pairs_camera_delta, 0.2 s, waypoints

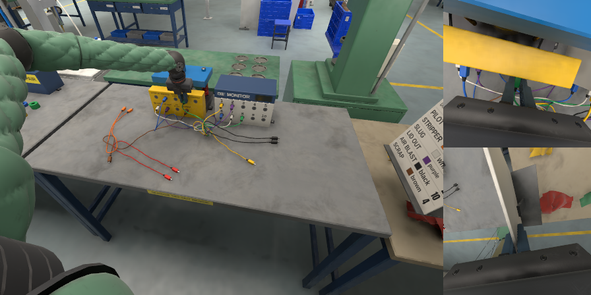R 687 -99 506, -20 66 72, 96 28 0, 4. L -183 -230 1014, 4 54 84, 98 14 -14, 12. Base. Head 19 45. Camera 671, 0 -71 -71

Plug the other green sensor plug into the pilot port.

R: position x=+0 y=-3 z=-3 rotation rx=-0.1 ry=+0.0 rz=+0.0 grip=-4 | L: position x=+0 y=+1 z=-2 rotation rx=-0.3 ry=+0.3 rz=+0.3 grip=+13 | base forward=+0 left=+0 turn_left=+0.0
